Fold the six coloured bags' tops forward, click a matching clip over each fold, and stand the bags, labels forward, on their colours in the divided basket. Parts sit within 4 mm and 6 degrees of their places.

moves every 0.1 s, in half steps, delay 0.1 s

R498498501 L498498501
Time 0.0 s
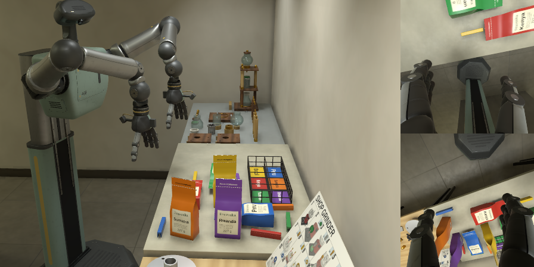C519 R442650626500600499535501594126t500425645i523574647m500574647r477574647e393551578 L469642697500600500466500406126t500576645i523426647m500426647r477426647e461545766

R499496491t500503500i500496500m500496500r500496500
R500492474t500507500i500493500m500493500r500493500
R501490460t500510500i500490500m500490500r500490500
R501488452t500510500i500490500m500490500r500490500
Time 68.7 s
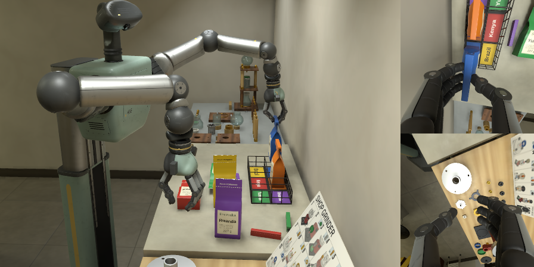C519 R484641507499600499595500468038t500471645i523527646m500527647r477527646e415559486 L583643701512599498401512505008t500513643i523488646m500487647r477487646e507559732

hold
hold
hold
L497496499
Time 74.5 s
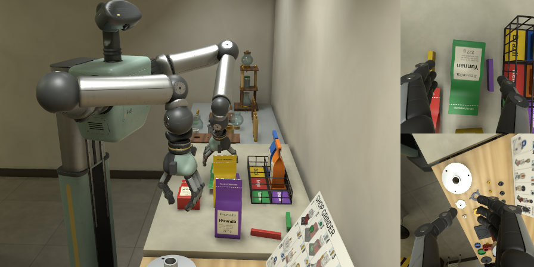C519 R484642507499600500595500468038t500471645i523527646m500527647r477527646e415559486 L518683679504590543600500491120t500570645i523432647m500432647r477432647e526566698

hold
hold
hold
L501500502
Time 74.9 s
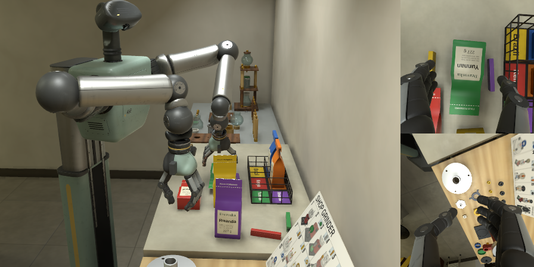C519 R484641507500600500595500468038t500471645i523527646m500527647r477527646e415559486 L518683679503591542600501491120t500570645i523432647m500432647r477432647e526566699

hold
L499500503
hold
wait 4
L500522507t500496500i500502500m500503500r500503500
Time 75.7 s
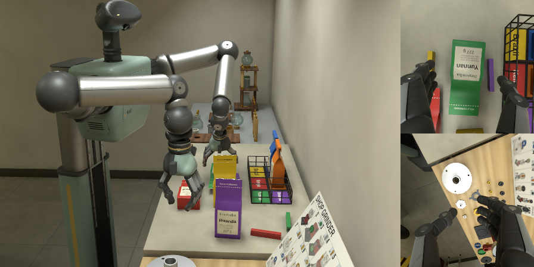C519 R484642507500600500595500468038t500471645i523527646m500527647r477527646e415559486 L519683679503591542600501491120t500570645i523432647m500432647r477432647e526566699

L500546512t500493500i500506500m500506500r500506500
L499560514t500490500i500509500m500509500r500509500
L501560513499502498500t500491499i500510499m500510499r500510499
L501550513t500493499i500510499m500510499r500511499
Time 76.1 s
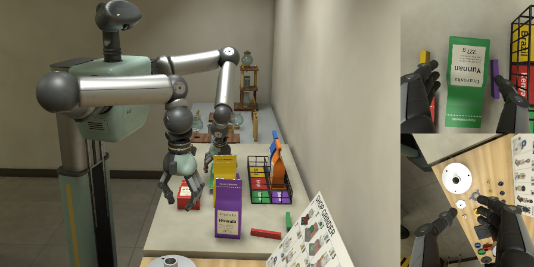C519 R484642507500600500595500468038t500471645i523527646m500527647r477527646e415559486 L519693681503591542600501491105t500562645i523439647m500439647r477439647e527573698

L499540510t500494500i500510500m500510500r500511500e502542511
L499524505t500495500i500510500m500511500r500511500e500532512
L499512505t500494500i500511500m500511500r500511500e500516507
Lt500492500i500511500m500510500r500501500
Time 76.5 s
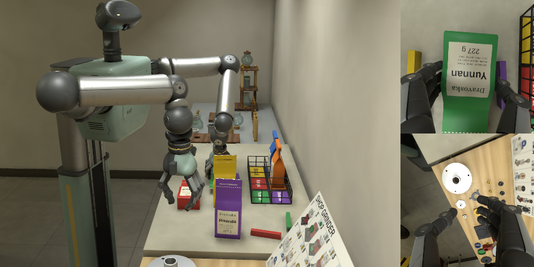C519 R484641507500600500595500468038t500471645i523527646m500527647r477527646e415559486 L519700682504591542599500490086t500556645i523451647m500452647r477452646e528581699

Lt500501500i500499500m500499500r500500501
Lt500496501i500498500m500499500r500501500
Lt500494501i500499500m500501500r500504500
L498500501i500502500m500503500
Lt500491500i500507500m500508500r500507500
Lr500508500
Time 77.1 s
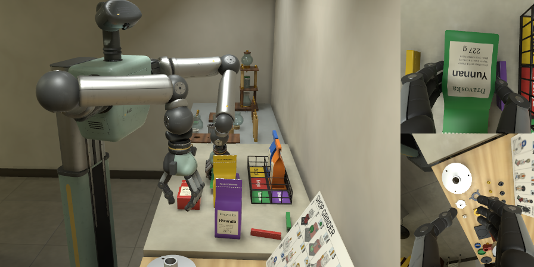C519 R484641507500600500595500468038t500471645i523527646m500527647r477527646e415558486 L519701683504591542599500490082t500554645i523453647m500454646r477454647e528581700

Lt500492500
Lt500492500
L498500501500500500500
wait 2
L498480513489498497500
L497462523475498494500e460474617
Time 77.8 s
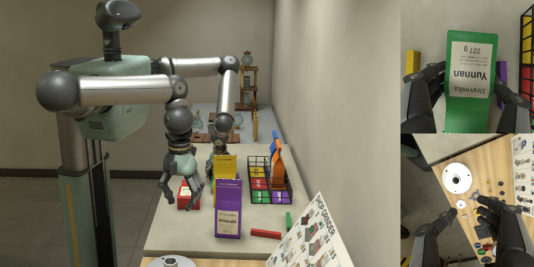C519 R484642507500600500595500468038t500471645i523527646m500527647r477527646e415558486 L519701682504591541599500490077t500552645i523456647m500457647r477457647e528581700

L498460532467496492500t500491501i500505500m500506500r500507500e432486659
L498468536464494494500
L499472538464494494500
L498474536464496494500
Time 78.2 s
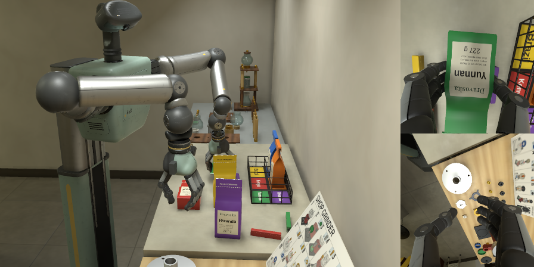C519 R483641508500600500595500468038t500471645i523527646m500527647r477527646e415559486 L519693689507598518600493494075t500551645i523457647m500458647r477458647e514578730

L498478532464496494500
L497482527464496494500
L499482529464494494500e343562577
L497482534457494495500e339552554
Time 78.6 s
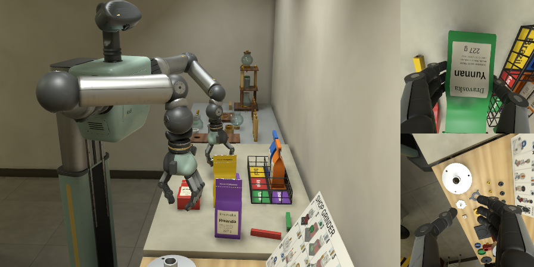C519 R484641508499600500595500468038t500471645i523527646m500527647r477527646e415559486 L520689694512599491599488500074t500550646i523458647m500458647r477459647e482587758

L496480544449492496500e338536536
L497480550442492497500e349530520
L498482555437494496500
L498490555433494498500
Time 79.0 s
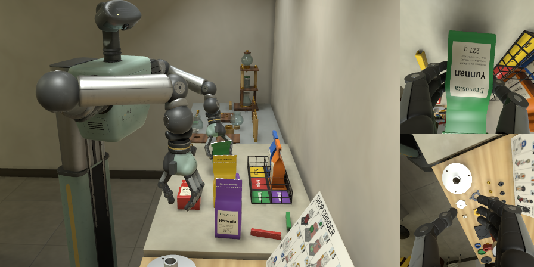C519 R483641508500600500595500468038t500471645i523527646m500527647r477527646e415559486 L519685703516588455599488511073t500549646i523458647m500459647r477459647e448596766

L495504554431494501500
L494512548436496501500e505524497
L494518536449498500500
L494518522463498501500
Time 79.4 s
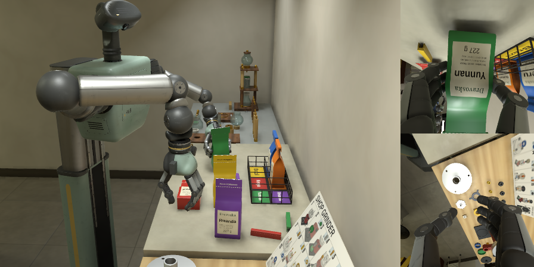C519 R484641508499600499595500468038t500471645i523527646m500527647r477527646e416559486 L519686713518558420598495519073t500549646i523458647m500459647r477459647e440600766

L494516510478500502500
L499510505488498500500e522498501
L501508506493498500500e535462505
L496506500493500500500e545448506
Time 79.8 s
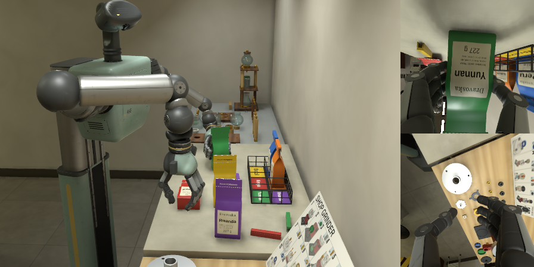C519 R484641508500600499595500468038t500471645i523527646m500527647r477527646e416559486 L519689716519544412598499520073t500549646i523458647m500459647r477459647e448599766

Le530470503
hold
L495500499500500500500
hold
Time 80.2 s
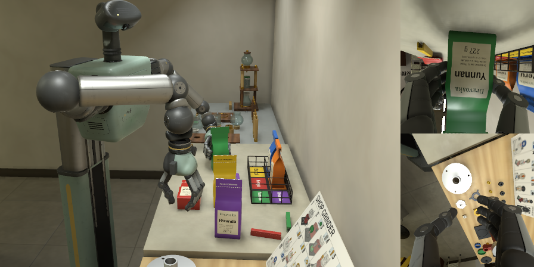C519 R484641508499600499595500468038t500471645i523527646m500527647r477527646e416559486 L519689716518542411598499519073t500549646i523459647m500459647r477459647e451595766

L497500499
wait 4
L500500500t500496500i500502500m500503500r500503500
Lt500499500i500501500m500501500r500501500
L502500499t500501500i500499500m500499500r500499500
L503500501e509494499
L504500500t500501500i500499500m500499500r500499500
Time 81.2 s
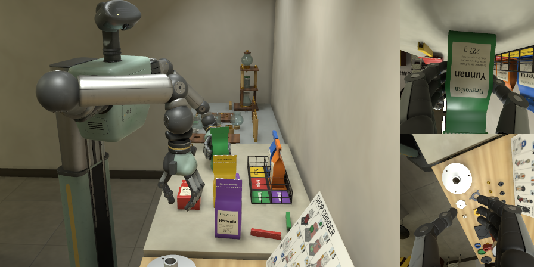C519 R484641508500600499595500468038t500471645i523527646m500527647r477527646e416559486 L519689716517542411598499519074t500550645i523458647m500458647r477458647e452595766

L504500500t500501500i500499500m500499500r500499500
L505500501t500504500i500496500m500496500r500496500
L504498502t500508500i500489500m500488500r500488500e509496499
L504496502t500511499i500486499m500486499r500486499e509494499
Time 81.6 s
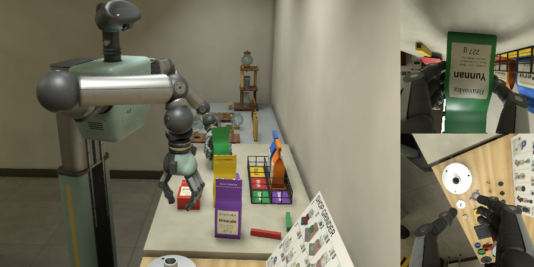C519 R484641508499600499595500468038t500471645i523527646m500527647r477527646e416559486 L520690716518542411598500519079t500552646i523456647m500456647r477456647e454595766

L502494503t500511499i500487499m500487499r500487499e504496500
L497486518t500512500i500489500m500489500r500489500
L491474536t500511500i500490500m500490500r500490500
L487464552t500506500m500494500
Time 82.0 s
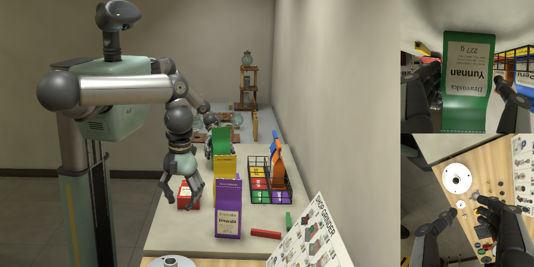C519 R484641508499600499595500468038t500471645i523527646m500527647r477527646e415559486 L521688718518542411598499519106t500564645i523440646m500440646r477440647e454593766

L485460558t500501500i500497500
L490474538t500498500
hold
hold
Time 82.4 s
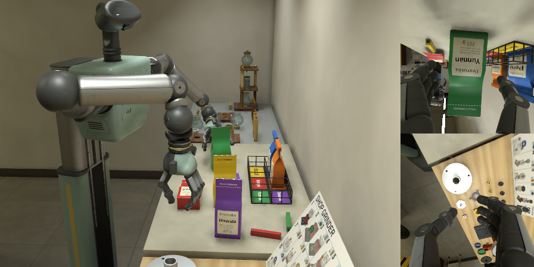C519 R483641508500600499595500468038t500471645i523527646m500527647r477527646e415559486 L518682728518542411598499519116t500568645i523434647m500435647r477434647e451589767

hold
hold
hold
L496496498
hold
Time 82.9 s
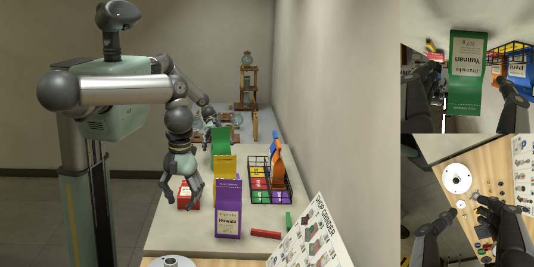C519 R484641508499600499595500468038t500471645i523527646m500527647r477527646e416559486 L519682728518542411598499519115t500567645i523434647m500435647r477434647e451589767

hold
hold
L494468510t500497500i500504500m500504500r500503500
L490432518t500493500i500507500m500507500r500507500
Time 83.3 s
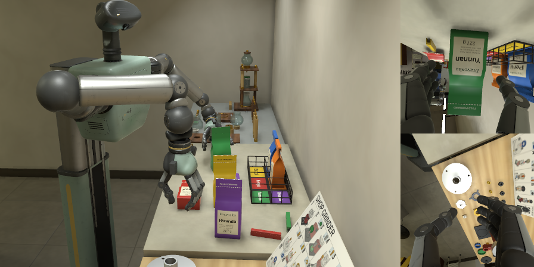C519 R484641508499600499595500468038t500471645i523527646m500527647r477527646e416559486 L518681728518542411598500519115t500567645i523434647m500435647r477434647e451589767

L489398504501500502500t500491500i500510500m500510500r500509500
L492376482502498503500t500491500i500510500m500511500r500510500
L496372458507494512500t500493500i500511500m500511500r500511500e430450495
L503376438512492521500t500494499i500511500m500511500r500511500e434466495
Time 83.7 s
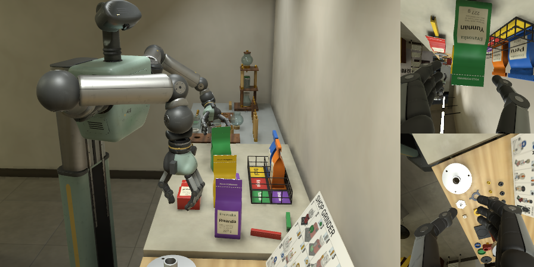C519 R484641508499600499595500468038t500471645i523527646m500527647r477527646e416559486 L517659728518544412598502521094t500558646i523445647m500446647r477445647e441578767

L507390414518488526500t500494499i500512500m500511500r500511500
L513410397523484531500t500493499i500512500m500512500r500511500
L516434381524482532500t500492500i500512500m500512500r500512500
L518456370524480532500t500491500i500512500m500512500r500512500
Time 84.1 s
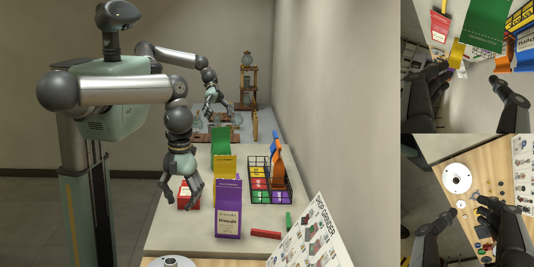C519 R483641507499600499595500468038t500471645i523527646m500527647r477527646e416559486 L519637708516561422593517533074t500551645i523459647m500460647r477458647e430573765

L521474367526476531500t500490500i500512500m500511500r500512500e587524509
L520486365526474531500t500490500i500505500m500505500r500505500e624528505
L517496371524474528500t500490500i500505500m500505500r500505500
L514502378524474525500t500489500r500504500
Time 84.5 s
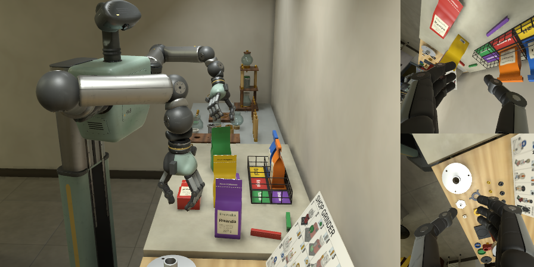C519 R484641507499600499595500468038t500471645i523527646m500527647r477527646e416559486 L523633680512578438580529552053t500541645i523470647m500470647r477469647e447578767

L510506384525474522500t500489500
L507508386523474519500t500497500i500503500m500503500
L504510386523474519500t500499500i500501500m500501500e682518394
L502512382523472519500t500498500e666486369
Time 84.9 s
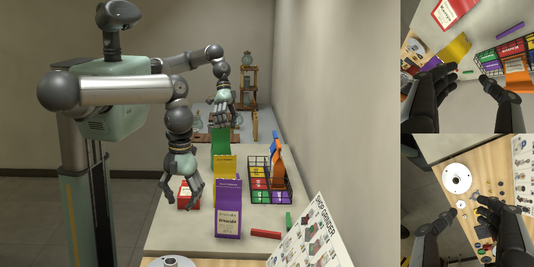C519 R484641508499600499595500468038t500471645i523527646m500527647r477527646e415559486 L526636656508589455563530571041t500532645i523473647m500474647r477473647e485584756

L501512381525472515500i500501500r500501500e646454350
L495516375525472515500t500499500i500499500m500499500e621430335
L493518371526470512500t500498500r500499500e594418318
L492518365526470512500t500498500i500499500r500499500e567408304
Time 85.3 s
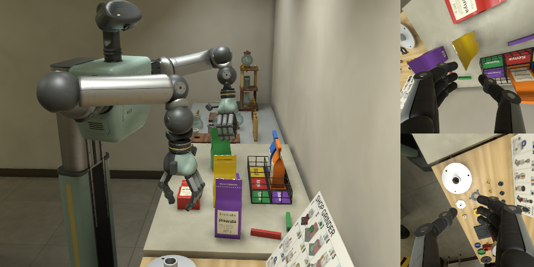C519 R484641507499600499595500468038t500471645i523527646m500527647r477527646e415559486 L526639630504597475543521588040t500531645i523473647m500474647r477473647e516576726

L490520369524472509500e533410306
L489522367523474507500e505414301
L484524368520476507500e479428301
L484522384516482504500e467454331
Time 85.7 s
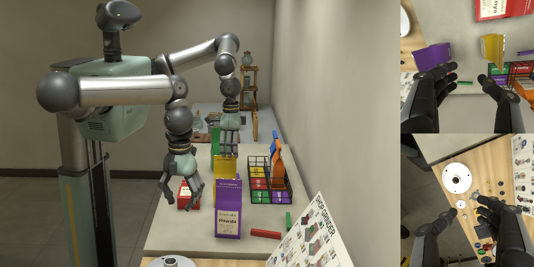C519 R484642507499600499595500468038t500471645i523527646m500527647r477527646e415559486 L525644602501600495523505597039t500529645i523473647m500473647r477473647e525557683

L486518410507490500500e473492381
L491514445
L495506484498500501500r500501500
hold
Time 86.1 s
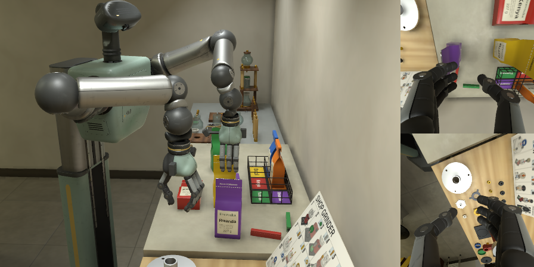C519 R483642507500600500595500468038t500471645i523527646m500527647r477527646e415559486 L523648585500600501516499599039t500529645i523473647m500473647r477472647e520552656

L498498504
hold
hold
hold
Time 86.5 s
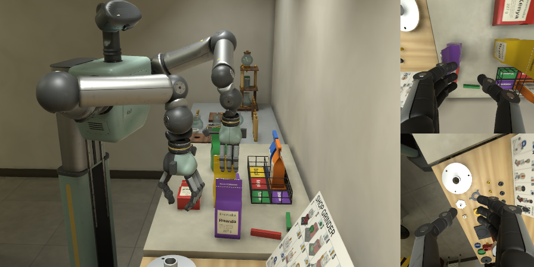C519 R483641507500600500595500468038t500471645i523527646m500527647r477527646e415559486 L523648585499600500516500599039t500529645i523473647m500473647r477473647e520552656

hold
hold
hold
hold
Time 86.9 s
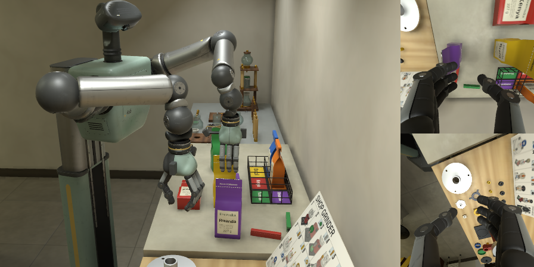C519 R484642507500600500595500468038t500471645i523527646m500527647r477527646e415559486 L523648585499600500516500599039t500529645i523473647m500473647r477473647e520552656

L500498504
hold
hold
L499500503
L498514497
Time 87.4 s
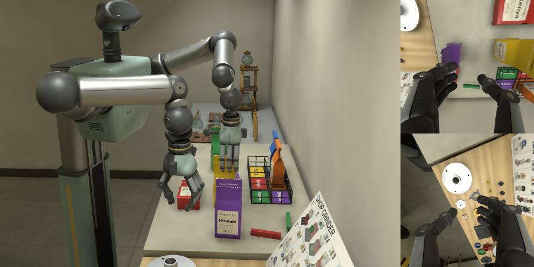C519 R484642507500600500595500468038t500471645i523527646m500527647r477527646e415559486 L523648585499600500516500599039t500529645i523473647m500473647r477473647e520552656

L496528489
L494530478
L494524471
L494518466
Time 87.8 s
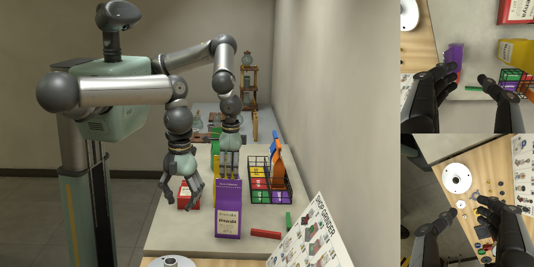C519 R484642507500600500595500468038t500471645i523527646m500527647r477527646e415559486 L522654582499600500516500599039t500529645i523473647m500473647r477473647e520555653

L491514466
L492518467499500498500
L494526474
L496532481
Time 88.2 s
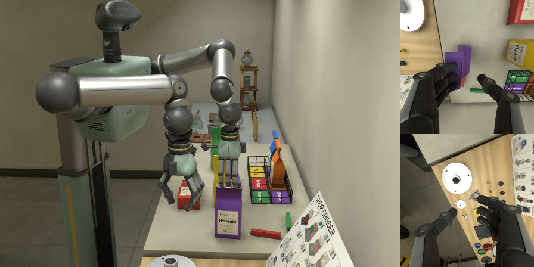C519 R483642507500600500595500468038t500471645i523527646m500527647r477527646e415559486 L521658574500600500516500599039t500529645i523473647m500473647r477473647e518559645

L498534492
L500532507
L501524518e505508504
L502516522e506502510
